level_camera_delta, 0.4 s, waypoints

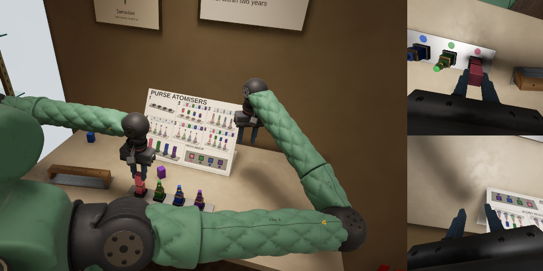R 203 606 915, 0 100 0, -99 0 -16, 40. L -187 690 776, 0 100 0, -97 0 26, 25. Base. Camera 1638, 3 54 84, 100 -6 0

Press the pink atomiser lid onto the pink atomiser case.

R500500500499501500500 L500510500500500500489 B500499500
